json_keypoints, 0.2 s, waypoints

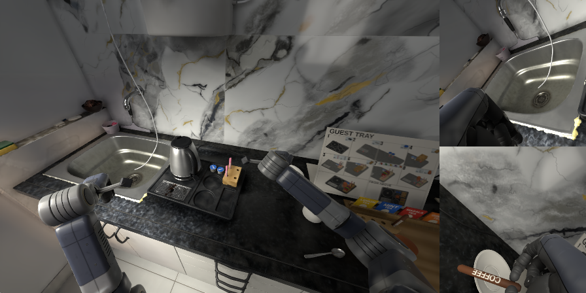R 604 -239 985, 18 -32 -93, 89 -35 29, 0, tips 18 34 106, 19 56 108, 6 44 67, -10 42 59, -22 40 53. L 443 394 1006, 21 13 -97, -83 -50 -25, 0, tips 21 -44 80, 17 -48 125, 6 -44 74, -10 -40 66, -22 -39 60. Base. Camera 120 2 1472, 80 2 -61, 3 -100 0
{"right": {"points": [582.1, -200.0, 1097.0, 594.8, -235.0, 982.4, 613.0, -242.1, 988.5], "thumb": [17.5, 34.3, 106.5], "index": [19.2, 55.8, 108.1], "middle": [6.5, 43.7, 66.9], "ring": [-9.8, 41.6, 58.9], "little": [-21.8, 40.4, 53.3]}, "left": {"points": [417.1, 379.1, 1122.7, 434.2, 389.4, 1004.0, 450.8, 399.5, 1008.9], "thumb": [20.6, -44.4, 80.0], "index": [17.2, -47.8, 124.5], "middle": [5.8, -43.6, 74.3], "ring": [-10.3, -40.5, 66.4], "little": [-22.2, -38.7, 59.7]}, "base": [0.0, 0.0, 0.000]}

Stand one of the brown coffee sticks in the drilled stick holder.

{"right": {"points": [616.0, -117.5, 1088.0, 622.4, -176.4, 983.2, 641.7, -178.9, 987.7], "thumb": [17.8, 37.3, 105.3], "index": [19.6, 52.8, 106.3], "middle": [6.5, 43.7, 67.1], "ring": [-9.7, 42.3, 59.0], "little": [-21.0, 40.5, 53.0]}, "left": {"points": [416.9, 379.1, 1122.3, 434.4, 389.6, 1003.6, 450.9, 399.7, 1008.6], "thumb": [21.1, -44.2, 80.3], "index": [17.5, -48.2, 124.6], "ring": [-10.3, -40.4, 66.7], "little": [-22.1, -38.6, 59.6]}, "base": [0.1, 0.5, 0.001]}
